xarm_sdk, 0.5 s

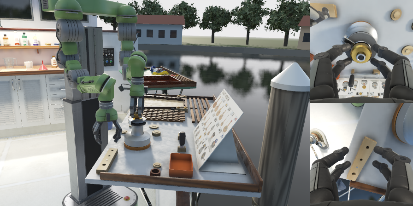R 462 -271 85, 0 0 -100, 49 87 0, 53, tips 18 -34 147, 18 34 147, -18 34 146, -18 -34 147. L 475 -96 168, 0 0 -100, -60 80 0, 44, tips 19 30 146, 18 -30 146, -18 -30 146, -18 30 146. Base. Camera 1275 -889 549, -63 73 -28, 75 66 2
right.set_servo_cartesian([462.1, -271.1, 84.7, 179.7, 0.0, 150.6])
right.set_gripper_position(354)
right.move_thumb(18.2, -34.2, 146.9)
right.move_index(18.4, 34.4, 146.7)
right.move_middle(-18.4, 33.9, 146.4)
right.move_ring(-18.4, -34.0, 146.8)
left.set_servo_cartesian([474.7, -95.7, 168.2, 179.7, -0.1, -143.4])
left.set_gripper_position(299)
left.move_thumb(18.6, 30.3, 146.1)
left.move_index(18.4, -30.1, 146.1)
left.move_middle(-18.4, -29.8, 146.2)
left.move_ring(-18.4, 29.9, 146.3)
base.move(0.0, 0.0, 0.0)

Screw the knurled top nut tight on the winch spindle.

right.set_servo_cartesian([462.3, -271.0, 84.8, 179.8, 0.1, 150.6])
right.set_gripper_position(357)
right.move_thumb(18.2, -34.4, 147.1)
right.move_index(18.4, 34.5, 146.6)
right.move_middle(-18.4, 33.8, 146.3)
right.move_ring(-18.4, -34.7, 146.1)
left.set_servo_cartesian([475.0, -95.9, 167.9, 179.7, 0.1, -98.4])
left.set_gripper_position(191)
left.move_thumb(18.6, 21.9, 144.7)
left.move_index(18.4, -18.7, 144.2)
left.move_middle(-18.4, -18.4, 144.3)
left.move_ring(-18.4, 18.4, 144.4)
base.move(-0.1, 0.0, 0.0)
